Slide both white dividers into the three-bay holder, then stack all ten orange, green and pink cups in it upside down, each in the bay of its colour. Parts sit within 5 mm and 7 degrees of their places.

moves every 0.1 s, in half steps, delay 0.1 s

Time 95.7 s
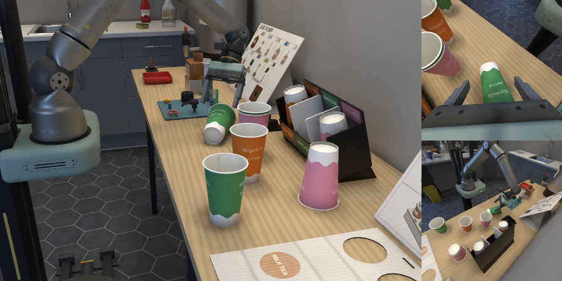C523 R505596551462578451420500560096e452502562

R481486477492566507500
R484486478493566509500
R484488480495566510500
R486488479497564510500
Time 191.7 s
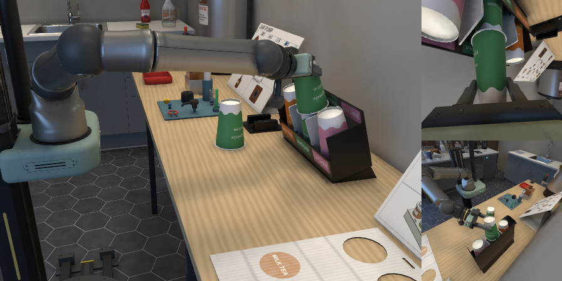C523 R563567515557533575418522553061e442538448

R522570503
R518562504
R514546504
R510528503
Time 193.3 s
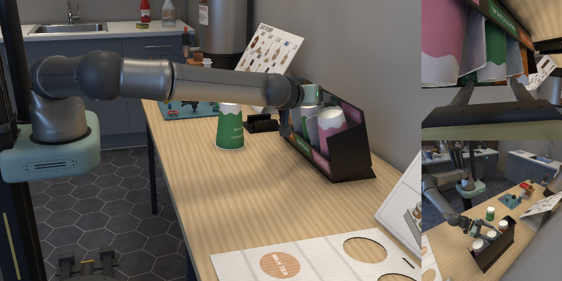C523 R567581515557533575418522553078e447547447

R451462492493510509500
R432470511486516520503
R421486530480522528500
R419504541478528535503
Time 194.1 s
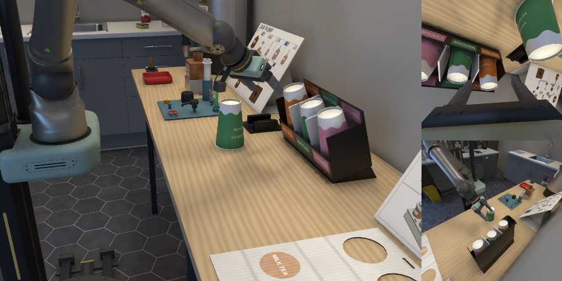C523 R534579527555573541435507576083e426490481

R411518548482532540500
R415514547484532539500
R430510537488526532500
R452506527491518522500
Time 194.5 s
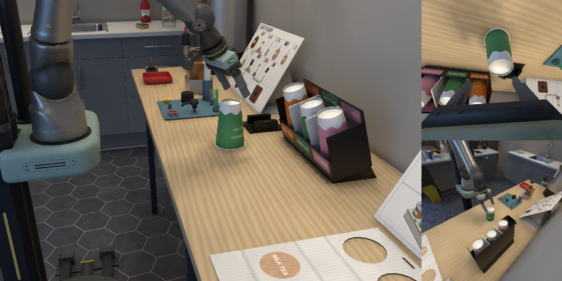C523 R514582537539590518455501590087e419477512

R475504513496508512500
hold
hold
hold
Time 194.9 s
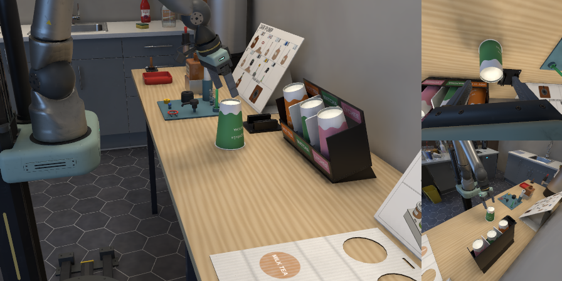C523 R512583538536592517457500590087e418477515

hold
hold
R503518501
R506536504500500500496
R510548505
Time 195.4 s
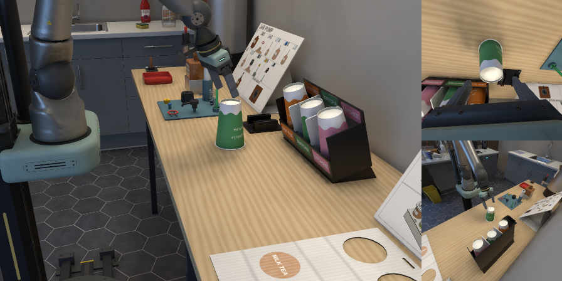C523 R513587539536592517457500590083e422478513

R510550505
R510544505
R508534504
R503520501
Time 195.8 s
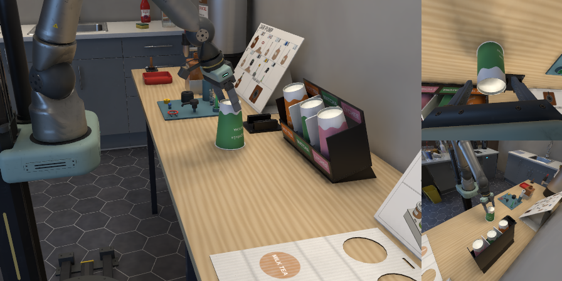C523 R515596540536592517457500590083e430481512

R500508500
hold
hold
R500500500501500502475
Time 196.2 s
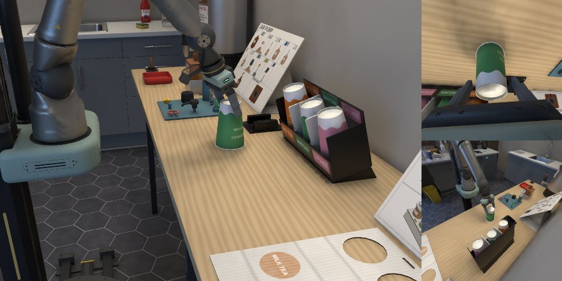C523 R515597540536592517457500590083e431481512

hold
hold
hold
hold
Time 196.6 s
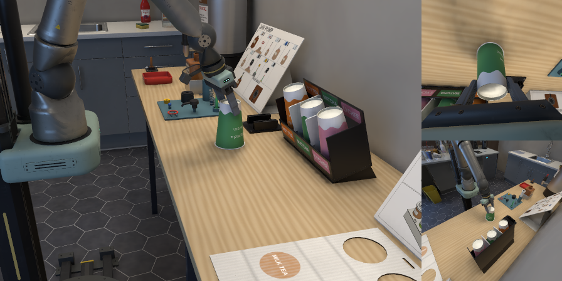C523 R515597540535592517457500590061e431481511

hold
hold
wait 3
R505476496499502498500
R512450492499502496500e471490497
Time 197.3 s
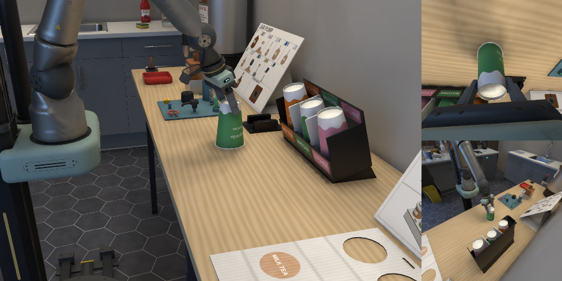C523 R516595539536592517458500591059e430481512

R527430480502504493500e467490490
R542418468506506492500
R548410466505506490500
R548408466503506490500
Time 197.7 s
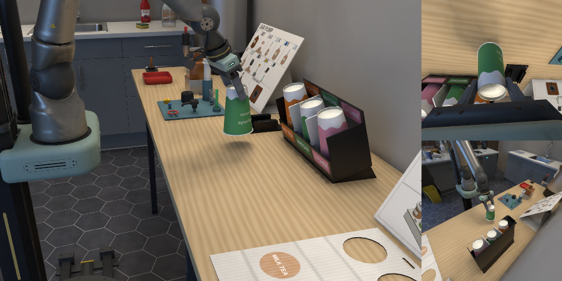C523 R522580534541590517461500592059e422478510

R548410466505508490500
R549410464505508490500
R549410464502508489500
R551414463504508488500
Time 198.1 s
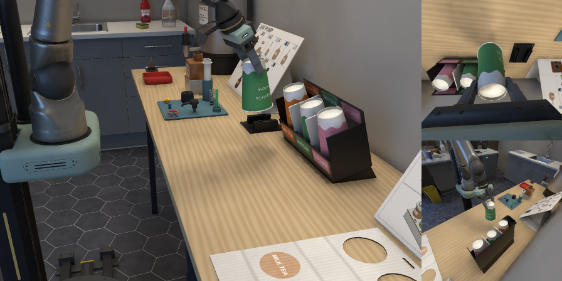C523 R533559527549586517466500594059e420478510

R559432456505508485500
R568460446505510483500
R571508448503510484500
R565544456504508486500
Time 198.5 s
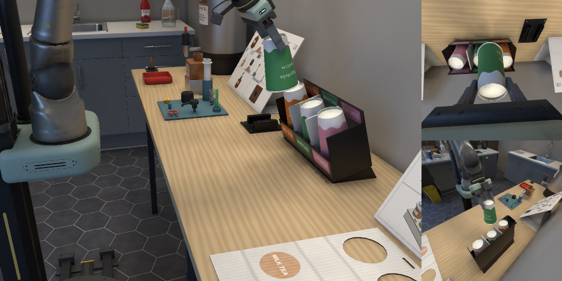C523 R548549515560578516474501596059e425481505

R557544476503506490500
R545526497
R525510506
hold
